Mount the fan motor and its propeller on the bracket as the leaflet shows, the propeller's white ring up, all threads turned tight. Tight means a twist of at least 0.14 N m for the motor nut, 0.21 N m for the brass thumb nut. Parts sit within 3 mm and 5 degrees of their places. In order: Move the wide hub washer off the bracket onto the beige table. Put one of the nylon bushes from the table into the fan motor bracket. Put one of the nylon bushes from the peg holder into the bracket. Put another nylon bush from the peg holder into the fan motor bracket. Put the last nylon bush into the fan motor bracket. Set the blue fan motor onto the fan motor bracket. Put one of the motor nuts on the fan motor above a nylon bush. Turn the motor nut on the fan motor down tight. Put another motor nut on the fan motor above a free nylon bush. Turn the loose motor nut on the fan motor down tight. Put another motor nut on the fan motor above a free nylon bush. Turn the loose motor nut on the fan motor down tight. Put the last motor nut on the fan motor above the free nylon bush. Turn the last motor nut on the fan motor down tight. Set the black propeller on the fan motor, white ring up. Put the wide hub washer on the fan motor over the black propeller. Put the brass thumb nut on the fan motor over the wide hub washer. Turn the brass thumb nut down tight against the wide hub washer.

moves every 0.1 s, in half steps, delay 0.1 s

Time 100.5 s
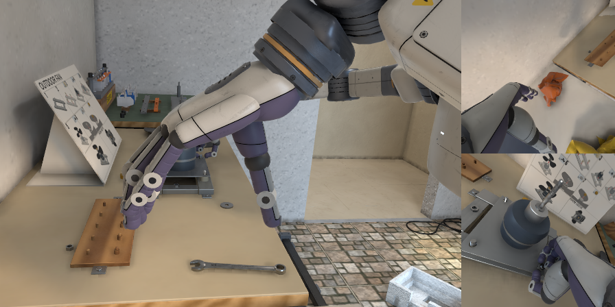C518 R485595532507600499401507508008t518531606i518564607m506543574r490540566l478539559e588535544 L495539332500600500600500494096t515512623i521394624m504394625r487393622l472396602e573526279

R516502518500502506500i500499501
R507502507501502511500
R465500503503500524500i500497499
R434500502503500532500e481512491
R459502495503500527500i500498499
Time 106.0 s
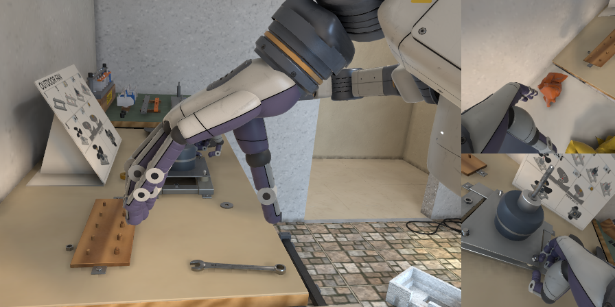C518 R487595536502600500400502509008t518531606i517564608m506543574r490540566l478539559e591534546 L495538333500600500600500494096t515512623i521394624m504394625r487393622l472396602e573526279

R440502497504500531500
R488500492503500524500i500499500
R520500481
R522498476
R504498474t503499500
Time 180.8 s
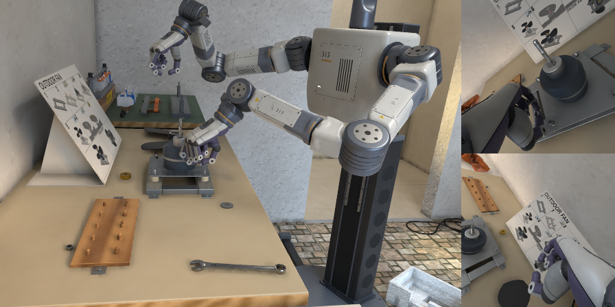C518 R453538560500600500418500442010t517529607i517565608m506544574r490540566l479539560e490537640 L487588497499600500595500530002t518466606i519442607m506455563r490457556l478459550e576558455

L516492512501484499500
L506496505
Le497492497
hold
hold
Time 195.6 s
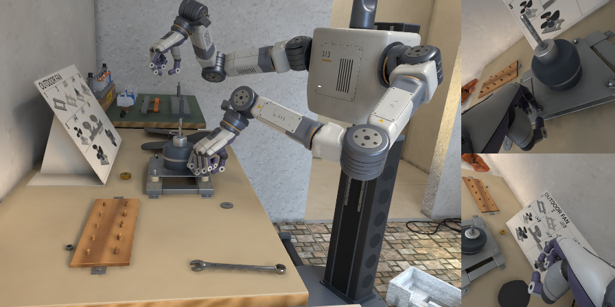C518 R453538560500600500418500442010t517529607i517565608m506544574r490540566l479539560e490537640 L491595499506600503593493537008t517469607i518436608m506456574r490460566l479461559e577560456

L501502520i500502499
L508502518497500503500
L506502514498502509500
L473502497492502520500i500506498e501500499
L442502477487500529500i501507498e497498500
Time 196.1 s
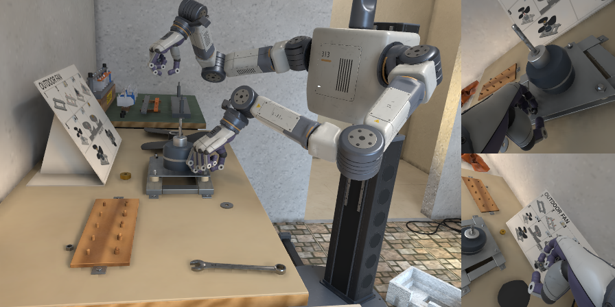C518 R453538560500600500418500442010t517529607i517565608m506544574r490540566l479539560e490537640 L489595502500600501593500536008t517469607i518436608m506456574r490460566l479461559e576561458

L462500476489500527500i500503499
L509502490494500519500i500499500
L529504489t498497499
L522502482
L509502476t496500499
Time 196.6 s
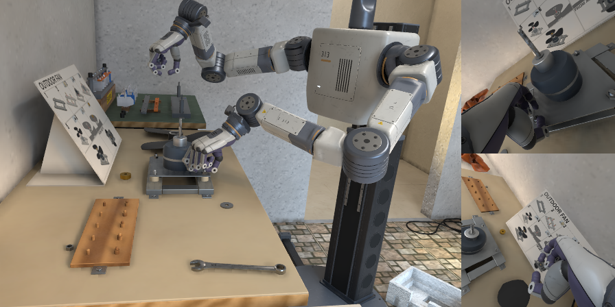C518 R453538560500600500418500442010t517529607i517565608m506544574r490540566l479539560e490537640 L486595500486599495592515536007t521469607i518437607m506456574r490460566l479461559e579562456

L500504473t495499499
L495504473500498497500t494498498
L496504475502498491500t493497498
L527504492506498478500t492496497
L556504510511500470500t491495497e502492491
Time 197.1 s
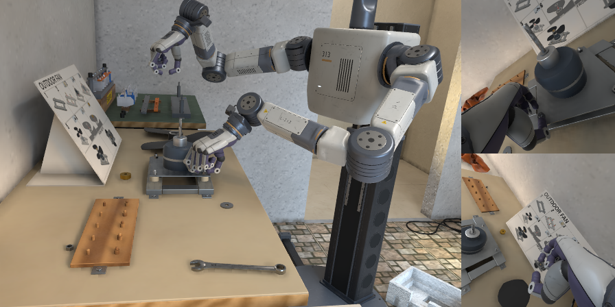C518 R453538560500600500418500442010t517529607i517565608m506544574r490540566l479539560e490537640 L489595497492600497593508537008t517470607i518437607m506456574r490460566l479461559e580561455

L536502517511500473500t497498498e492490500
L492498509508500483500t502501501e474486511
L471498508t504501501
L477500517t503501501
L488502522i500501500
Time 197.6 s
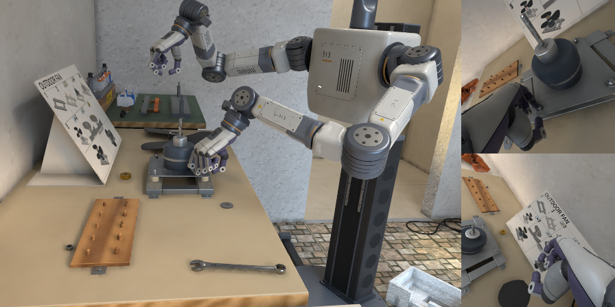C518 R453538560500600500418500442010t517529607i517565608m506544574r490540566l479539560e490537640 L491595499506600503593493537008t517469606i518436608m506456574r490460566l479461559e576559456

L500500521i500502500
L509500519497500503500
L508502512496500507500
L473504494492502520500i501506498
L442504474489502530500i501507498
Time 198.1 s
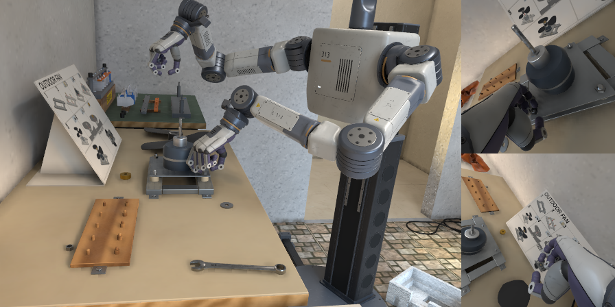C518 R453538560500600500418500442010t517529607i517565608m506544574r490540566l479539560e490537640 L489595502500600500593500536008t517469606i518436608m506456574r490460566l479461559e575560457

L464500478489500527500i500502499
L509500490492498517500i500499500
L529504489
L522502482499500504500t497500500
L510502474t495501501
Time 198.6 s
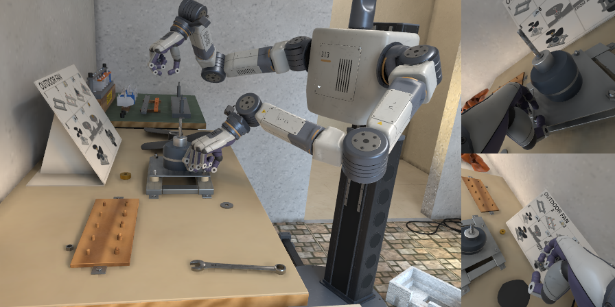C518 R453538560500600500418500442010t517529607i517565608m506544574r490540566l479539560e490537640 L486595500486599495592515536006t522468606i518437608m506456574r490460566l479461559e578562456

L503504470t493501500
L496506469500498494500t492499500e502486489
L489506474504498490500t491497499
L503504494505498486500t494497498
L522504517506500484500t499497498
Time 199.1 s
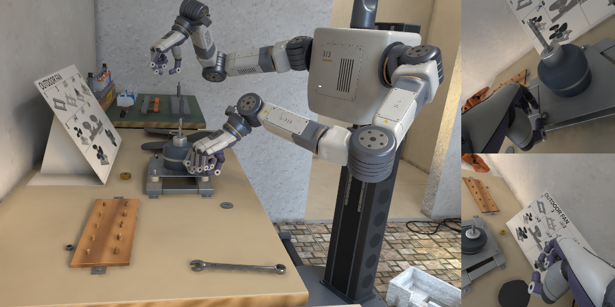C518 R453538560500600500418500442010t517529607i517565608m506544574r490540566l479539560e490537640 L487595495490599496592511537008t514470607i518437608m506456574r490460566l479461559e580560454

L521500525505502488500t502500499
L502498515t503501500
L489498506t503501501
hold
hold
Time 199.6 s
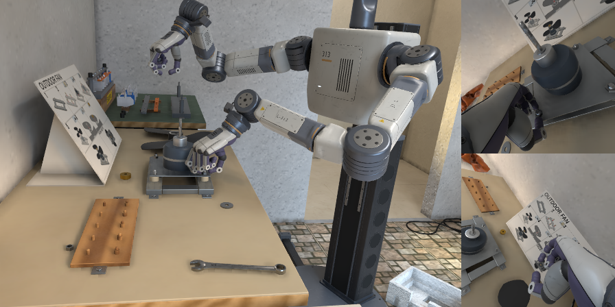C518 R453538560500600500418500442010t517529607i517565608m506544574r490540566l479539560e490537640 L489595499496600499593504536007t517469606i518437608m506456574r490460566l479461559e578560456

hold
hold
L505500488499498501500
L512500481499498499500
L527500492501498493500
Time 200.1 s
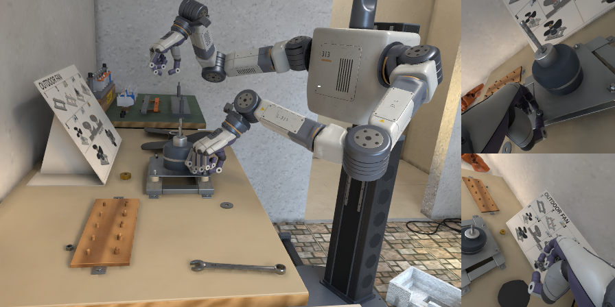C518 R453538560500600500418500442010t517529607i517565608m506544574r490540566l479539560e490537640 L489595498496600499593504537007t517469607i518437608m506456574r490460566l479461559e578560455

L533500511505500486500
L512500516506500484500
L485500511505500488500
L475500512504502493500
L480500519
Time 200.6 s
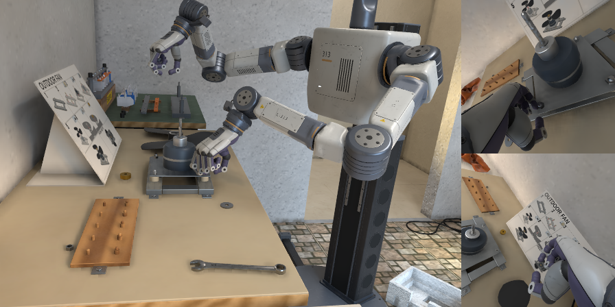C518 R453538559500600500418500442010t517529607i517565608m506544574r490540566l479539560e490537640 L492595498506600502592494538007t517469607i518438607m506456574r490460566l479461559e577559456

L487500529
L498502528
L508502521496500504500
L508502512496500510500i500504499e504502498
L473504494492500520500i501506498e501500499
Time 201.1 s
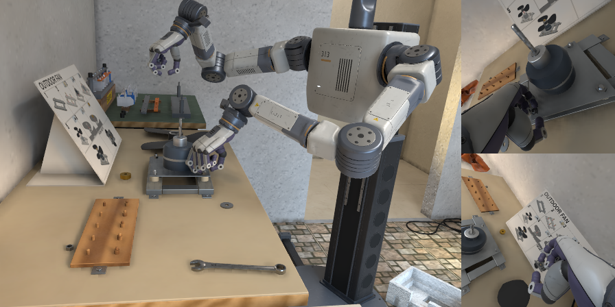C518 R453538560500600500418500442010t517529607i517565608m506544574r490540566l479539560e490537640 L491595503503600501593497537010t517469607i517431609m506456574r490460566l479461559e575560458

L442504477487500529500i501508498e499500501
L464500480489500527500
L509500490492500517500i500501500
L529504489498500509500i500499500
L523504481t497501500i500498500
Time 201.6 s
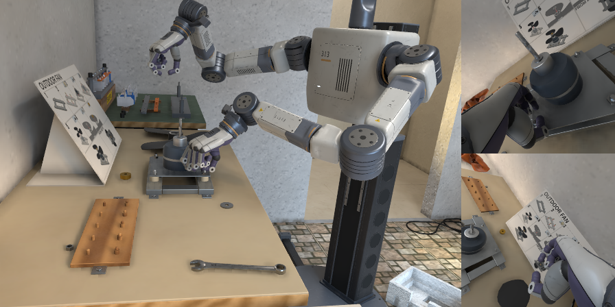C518 R453538560500600500418500442010t517529607i517565608m506544574r490540566l479539560e490537641 L486595500486599495592515536005t521468606i518438608m506456574r490460566l479461559e578561456

L509504476
L500502473499500499500t495500500
L493504472500500494500t493499499
L492504473502498491500t492498499
L508506485504498487500t490497498
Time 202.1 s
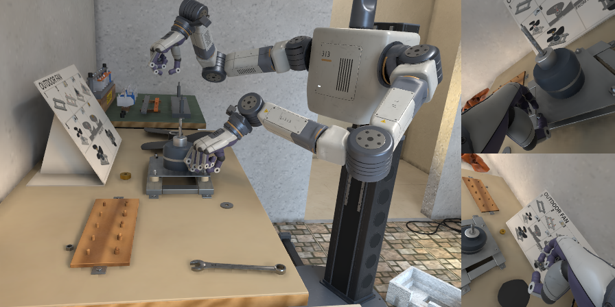C518 R453538561500600500418500442010t517529607i517565608m506544574r490540566l479539560e490537641 L487595498489599496593512536011t523473608i518437608m506456574r490460566l479461559e579560455

L521506500505498486500t490495497
L515504513505500488500
L498498517t502499500
L491496510t504501501
Lt504501501
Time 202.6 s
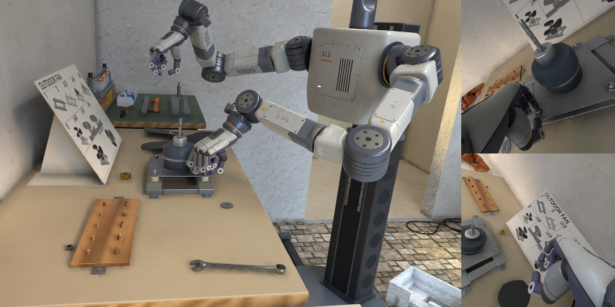C518 R453538560500600500418500442010t517529607i517565608m506544574r490540566l479539560e490537640 L489595499496600498593504537006t514468606i518437608m506456574r490460566l479461559e578560455

hold
hold
hold
L500488500500484497500t500502500i499498500
L501478499501462496500e470492521
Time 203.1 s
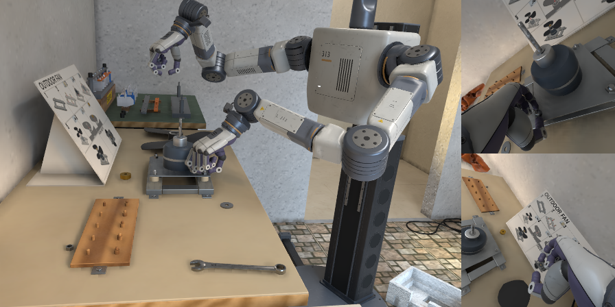C518 R453538560500600500418500442010t517529607i517565608m506544574r490540566l479539560e490537640 L489595499497600498592504540008t517469606i518436608m506456574r490460566l479461559e577560456

L500480500503434497500e454498542
L501492501501414499500e448508563
L500498503500402500500e444514582
L502500504500402500500e441498579
L502502504500416500500e437442537
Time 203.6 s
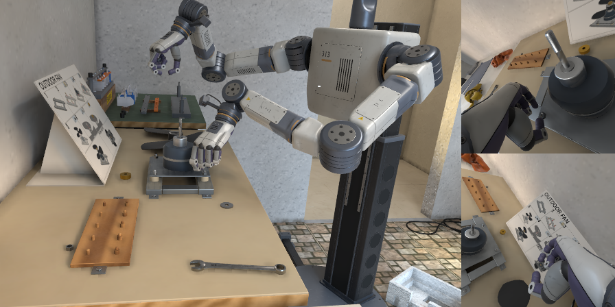C518 R453538560500600500418500442010t517529607i517565608m506544574r490540566l479539560e490537640 L489592500499600499545502589010t517471606i517435608m506456574r490460566l479461559e565561471

L501502501499430499500e434396507
L500498497499438499500e441386503
L501500499500432497500e447402525
L500498500500418500500e448410545
L499496501500424500500e460430547
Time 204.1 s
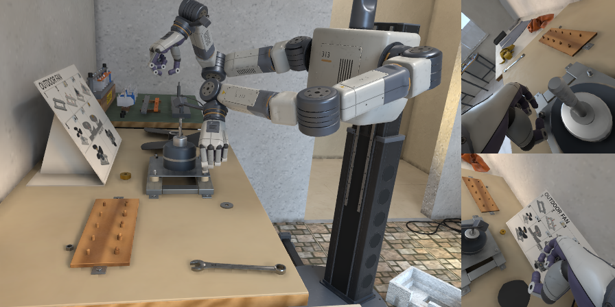C518 R453538560500600500418500442010t517529607i517565608m506544574r490540566l479539560e490537640 L490592500501600498493502600010t517471606i517435608m506456574r490460566l479461559e553542474

L499496501500456500500
hold
hold
hold
hold
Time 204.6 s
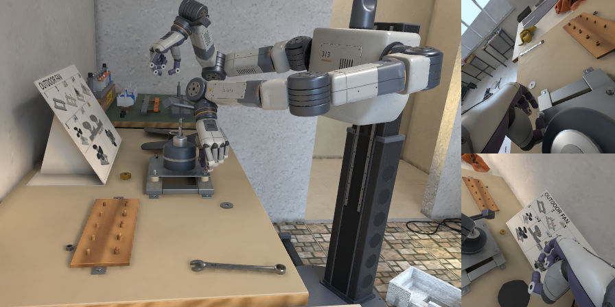C518 R453538560500600500418500442010t517529607i517565608m506544574r490540566l479539560e490537640 L490592500501600498466502594010t517471606i517435608m506456574r490460566l479461559e548533480

L499502501
hold
L500502500
hold
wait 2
L500508503
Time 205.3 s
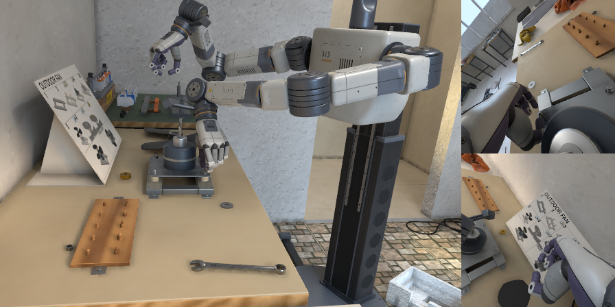C518 R453538560500600500418500442010t517529607i517565608m506544574r490540566l479539560e490537640 L489592500501600498467502594010t517471606i517435608m506456574r490460566l479461559e548533480

L500514503
L500518503
L499512501
L500508500
hold
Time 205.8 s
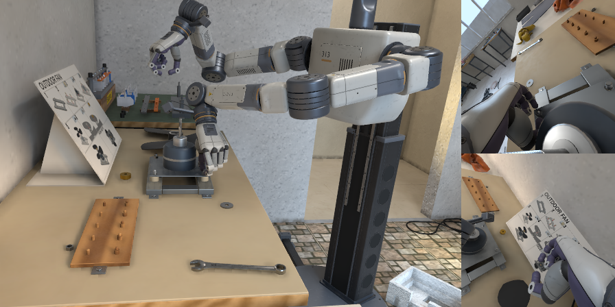C518 R453538560500600500418500442010t517529607i517565608m506544574r490540566l479539560e490537640 L489595501501600498467502594010t517471606i517435608m506456574r490460566l479461559e548535481

hold
Lt500495500i500505500
hold
Li501505500
Li501505500
Li500505500
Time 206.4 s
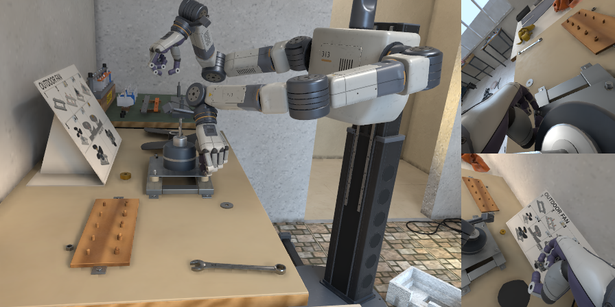C518 R453538560500600500418500442010t517529607i517565608m506544574r490540566l479539560e490537640 L489595500501600498467502594003t517466606i518440608m506456574r490460566l479461559e548535481

Lt501499500i500500499
Lt501497498i501506497
Lt502483489i504517488m500500498r500500498l500499498
Lt504473480i506526479m500500497r500500497l501500497
Lt505470476i508529474m500500497
L499500501500502500500i508530474m500500497r500500497l501500497
L500500500500512500500t505470475m500500497r500500497
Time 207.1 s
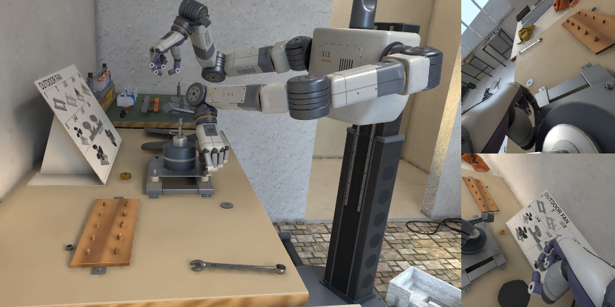C518 R453538560500600500418500442010t517529607i517565608m506544574r490540566l479539560e490537640 L489595500501600498467502594001t518464606i518441608m506456571r490460563l479461557e548535481

L500500500500524500500i508531473m500500497l500500498
L501500499500530500500t504474479i507529477m500500497r500500497l500500498
L500500497500532500500t502477482i506527480m500500497l500499498e509488476
L500500497500532500500t502479484i506525482m500500497r500499497l500499498
L499502499500532500500t502476481i507527479m500500497l500499498
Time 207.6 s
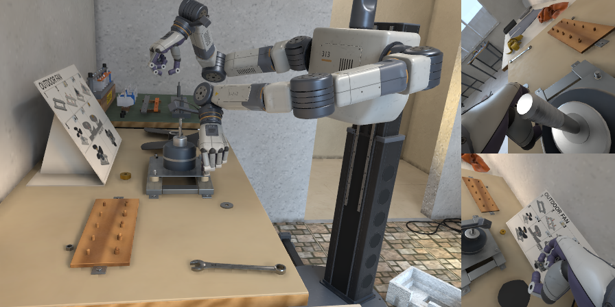C518 R453538560500600500418500442010t517529607i517565608m506544574r490540566l479539560e490536641 L490595500500600498490502599000t519464606i518441608m507456566r490460558l479460553e550533476

L499502499500532500500t503473478i508529476m500500497r500499498
L499502499500530500500t503470474i508531472m500499498r500499499l500499499
L499502499500524500500l500499499
L499502499500516500500t503470474i508532472m500499499r500499499e504486487
L499502499500512500500i508533471r499499499
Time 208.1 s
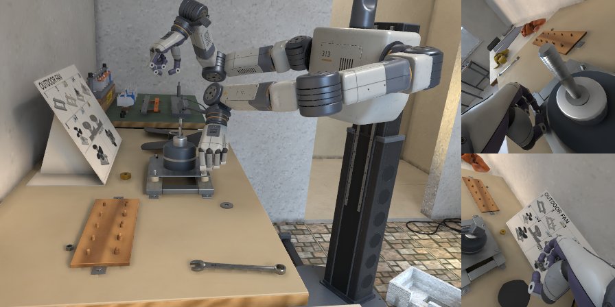C518 R453538560500600500418500442010t517529607i517565608m506544574r490540566l479539560e490537640 L490595500499600497512503599001t519463606i518440608m507455563r490458557l478459551e552531471

L499500499500500500500
hold
hold
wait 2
L499502499500508500500
L499502499500518500500
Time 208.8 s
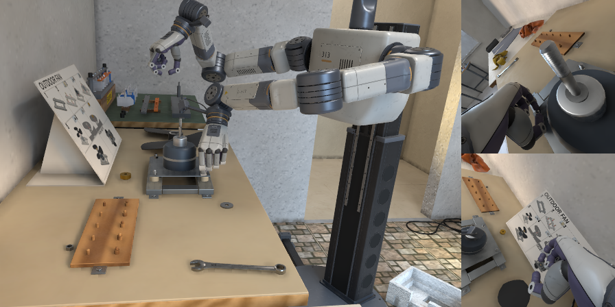C518 R453538560500600500418500442010t517529607i517565608m506544574r490540566l479539560e490537640 L490595500499600497512503599001t519463606i518440608m507455562r490458556l478459551e552530471

L499502499500526500500
L500502497500526500500
L499502499500526500500
L499502499500526500500
L499502499501526499500
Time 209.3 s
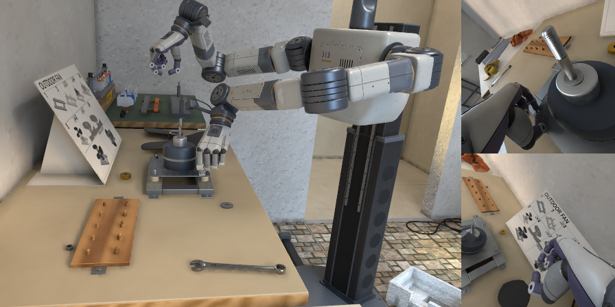C518 R453538560500600500418500442010t517529607i517565608m506544574r490540566l479539560e490537640 L490595500499600497532503595000t519463606i518440608m507455562r490458556l478459551e554529466

L499502499501524499500
L499502499500518500500
hold
hold
L499502499500512500500
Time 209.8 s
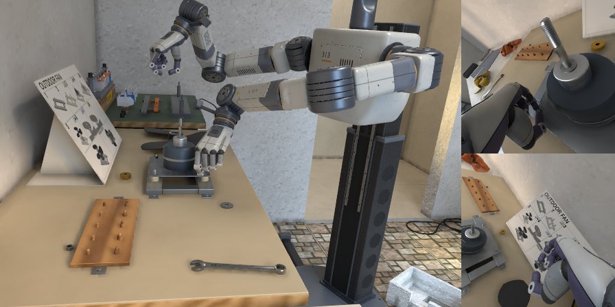C518 R453538560500600500418500442010t517529607i517565608m506544574r490540566l479539560e490537640 L490595500498600498544503590000t519463606i518440608m507455562r490458556l478459551e556528464

L499502499501522499500
L499502499501528499500
L499502499500526500500
L497502500500518500500
L497502500t501471474i509534469r500499500
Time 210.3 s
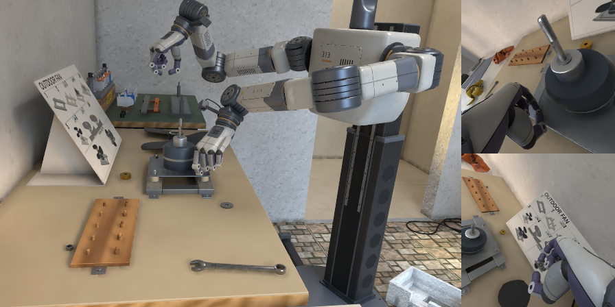C518 R453538560500600500418500442010t517529607i517565608m506544574r490540566l479539560e490537640 L490595500498600498557503582001t520463606i518439609m507455562r490458556l478459551e558527460

hold
hold
L497502500500500500500
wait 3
Lt499480486i505524484
Lt500496498i501505498
Lt500502500i500498500
L499502501t500504500i499495500
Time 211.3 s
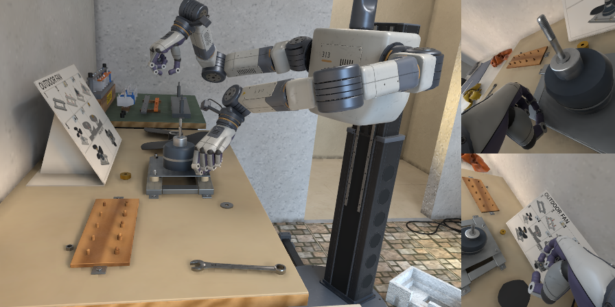C518 R453538560500600500418500442010t517529607i517565608m506544574r490540566l479539560e490537640 L490595500498600498560503580001t520463607i518440609m507455562r490457556l478459551e559527460

Lt500508500i499492500m500501502r500501501l500501501
Lt498508500i499494499m500501506r500500503
Lt498505500i500500499m500502507r500501504l501502505
Lt498501500m500501507r500503505l501501504
L501494499m500500506r500502506l501502504
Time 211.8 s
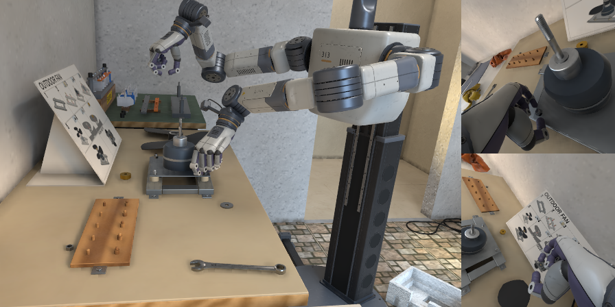C518 R453538560500600500418500442010t517529607i517565608m506544574r490540566l479539560e490537640 L490595500498600498560503580011t519472606i517433608m507457569r490458559l478460554e559527460

L500482497t499499500r500500504l501500504
L504472487r500499503l500500504
L517474467500494500500m500500501r500500502
L530480446500484500500m500500501
L538488432500472500500r500501501e534492463
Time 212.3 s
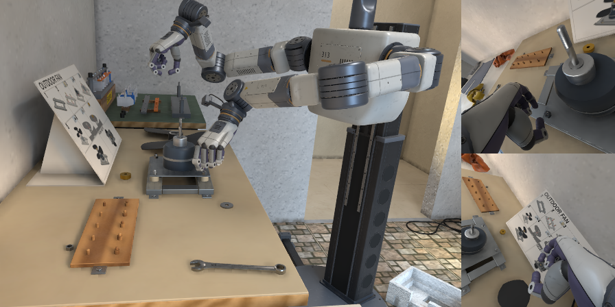C518 R453538560500600500418500442010t517529607i517565608m506544574r490540566l479539560e490537640 L492591496498600498558503582010t518471606i517435608m507457573r490459565l478461559e560524457

Re500500500 L541492426501462499500l501500500e532492465
L541494426501458499500e532498467
L541496426500458500500e535504467
L541494426500460500500e533498470
L542496424500458500500
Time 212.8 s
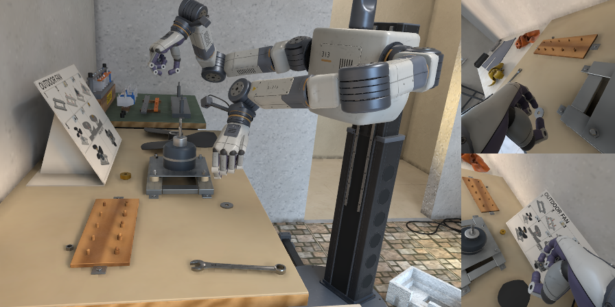C518 R453538560500600500418500442010t517529607i517565608m506544574r490540566l479539560e490537640 L502588476499600498526502597010t518470606i517435608m507457574r490460566l479461559e570523447

L541494426501458499500
L539492425501458499500
L542496424501460499500e537498474
L542496427500460500500e532476477
L541494426500460500500e529474480
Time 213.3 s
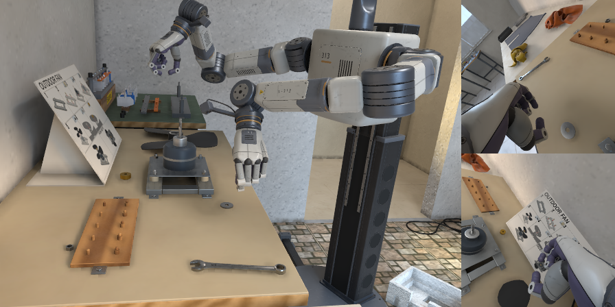C518 R453538560500600500418500442010t517529607i517565608m506544574r490540566l479539560e490537640 L512587459500600499494501600010t518470606i517435608m507457574r490460566l479461559e578524441

L539494427500458500500e532486480
L541494426500458500500e530486482
L541496426500460500500e529478483
L542494424500460500500e529480483
L542494424501458499500
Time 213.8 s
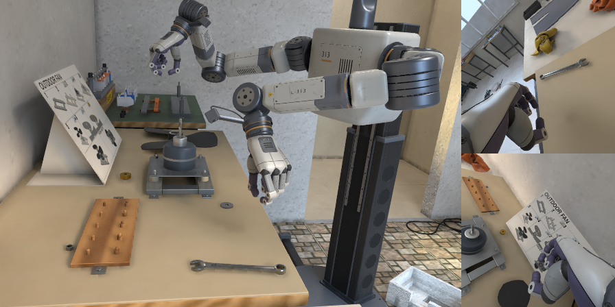C518 R453538560500600500418500442010t517529607i517565608m506544574r490540566l479539560e490537640 L522586438499600499456500590010t518470606i517435608m507457574r490460566l479461559e587518435

L541494426501458499500
L539494427500460500500
L539496430500462500500
L534496439500466500500
L526496451500474500500e514494494
